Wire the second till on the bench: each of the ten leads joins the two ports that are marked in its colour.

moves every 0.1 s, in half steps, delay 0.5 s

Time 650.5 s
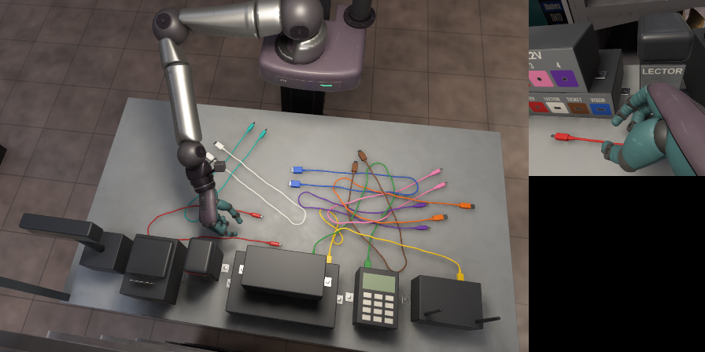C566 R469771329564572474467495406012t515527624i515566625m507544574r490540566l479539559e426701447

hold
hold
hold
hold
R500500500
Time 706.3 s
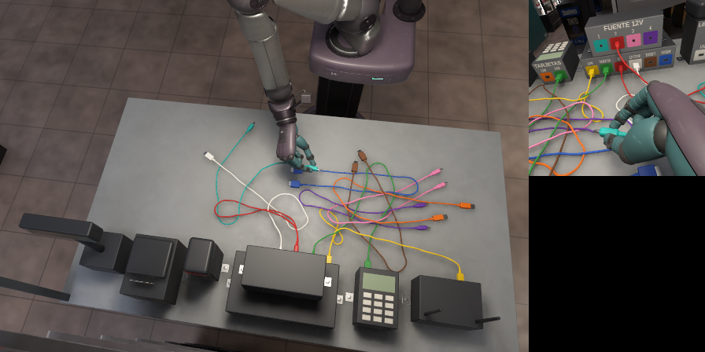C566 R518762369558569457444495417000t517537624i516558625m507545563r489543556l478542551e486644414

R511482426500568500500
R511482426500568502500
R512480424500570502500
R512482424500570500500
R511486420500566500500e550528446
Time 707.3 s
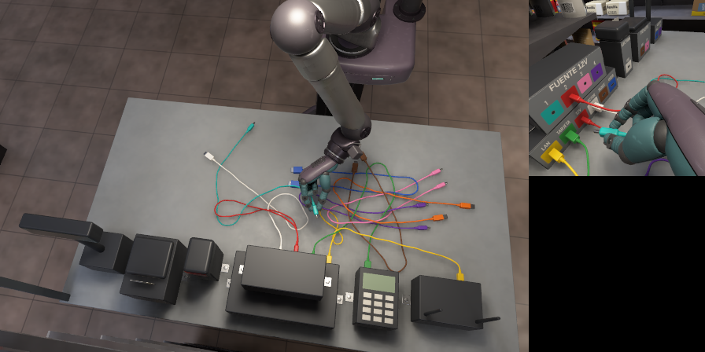C566 R519755336495570429400495501000t517537624i516558625m507545563r489543556l478542551e511646387

R494510473t501516494m500500501
hold
hold
hold
hold
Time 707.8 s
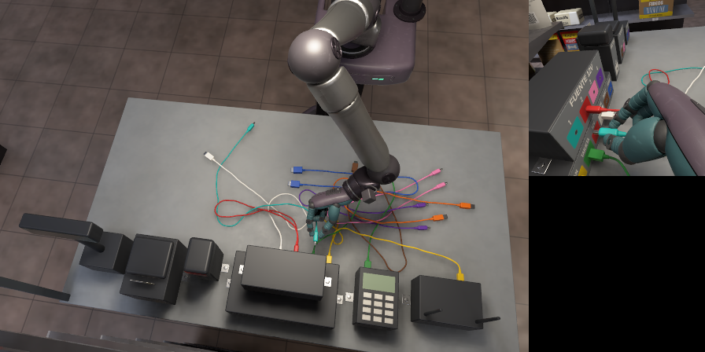C566 R519757319476570433404495529000t517536624i516558626m507545562r490544556l478542550e516655378

hold
R497498503
hold
R497498503
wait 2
R498500498
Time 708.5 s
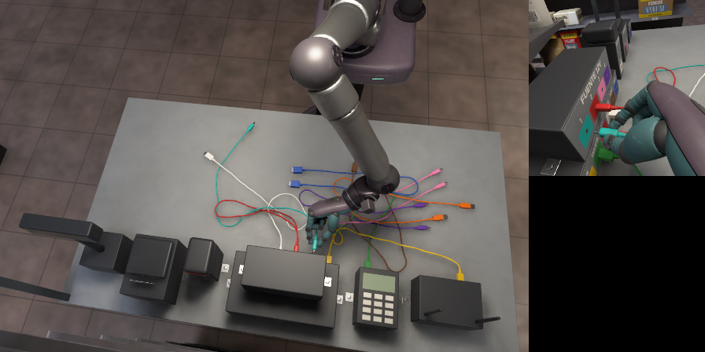C566 R519758316476570433404495529000t517536624i516558626m507545563r490544556l478542550e517656378

R497500495502500498500
R498500492503498497500
R498498492
R498498492502498500500
R496498493
R497498495
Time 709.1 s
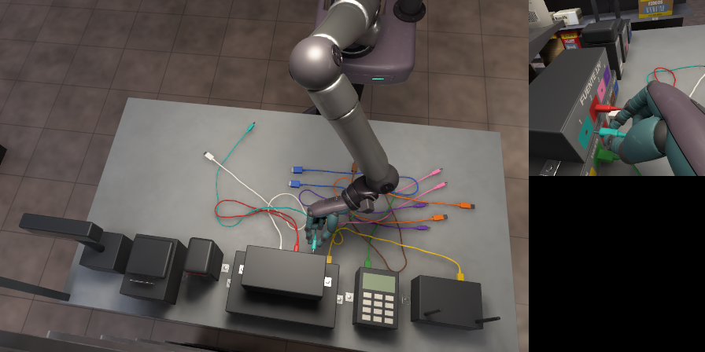C566 R518758316476570433404495529000t517536624i516558626m507545563r490544556l478542550e516656378

R499498494
R499498494
R500500492
R500500490
R499500488t502519493i504480492
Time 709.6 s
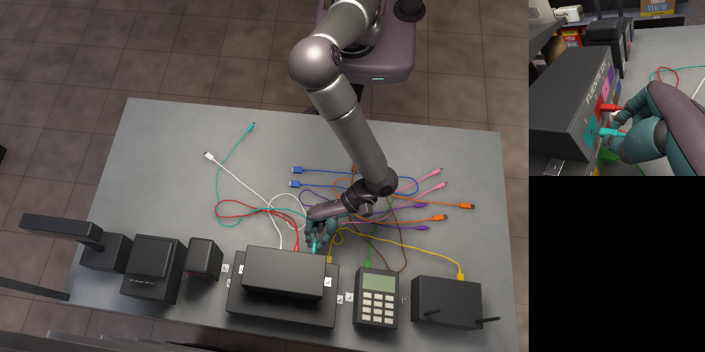C566 R518758314477571434404495528000t517536624i516558626m507545563r490544556l478542550e516656378

R499498488t502522491i504476490
R499498488t504525489i505473487
R501500487t506527487i502470484
R503500487t508530485i504467481
R503500485t510531484i507466481
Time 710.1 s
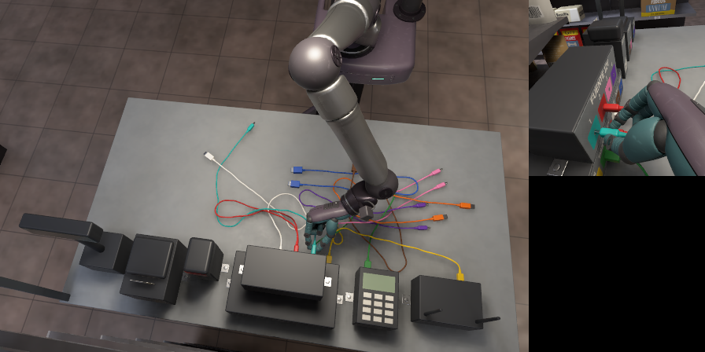C566 R518758313477572434404495528000t516537624i516558626m507545563r490544556l478542550e516657377

R503498485
Ri507466482
R501500487
hold
hold
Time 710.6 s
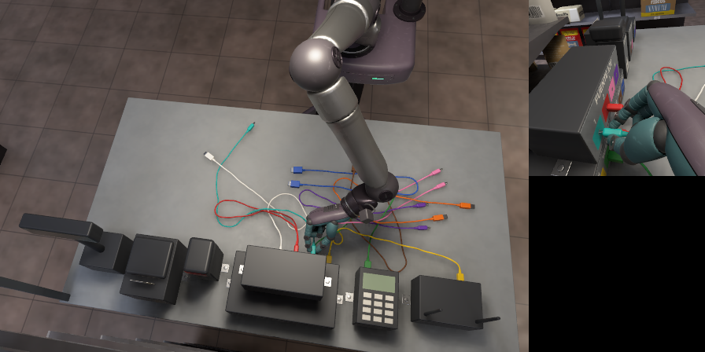C566 R518758311477572434404495528000t512539623i517558626m507545563r490544556l478542550e517657377

R503500485t512530485
R505498485
R505498485
hold
hold
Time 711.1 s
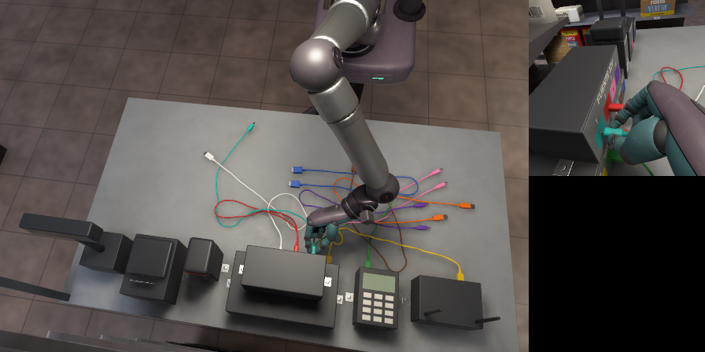C566 R518758311477572434404495528000t512539623i516559626m507545563r490544556l478542550e517657377

R501498494
R502498498
R500498502
R499498506
hold
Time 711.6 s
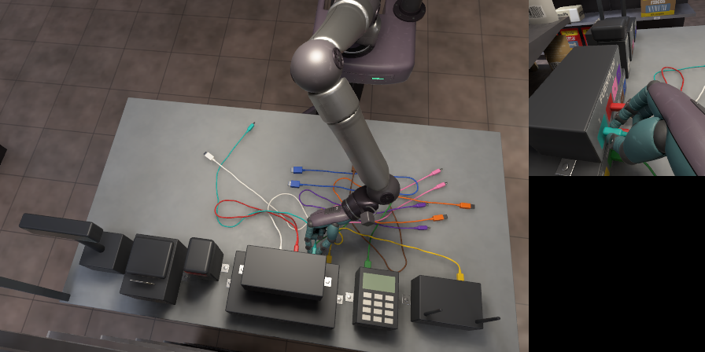C566 R518758310477572434404495528000t514539623i516559626m507545563r490544556l478542550e517658377

R499498504
Rt509527487i507469484
Rt509530484i507466481
Ri508465481
Ri508466481
Rt505516494i503482493
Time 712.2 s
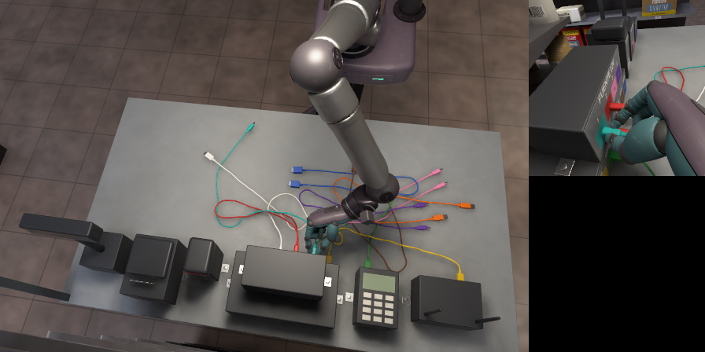C566 R518758311477571434404495528000t515539623i516559626m507545563r490544556l478542550e517657377

Rt500501500i500501500
Rt500498500i500502500
Rt500496500i499504500
Rt500490500i499509499m500500502r500499502l500499501
Rt500488500i499510499m500501504r500497504l501498505
Rt500492500i500506499m500500505r500498507l501499504
Ri500501500m500498508r500500504l501499506
Rm500498506r500500502
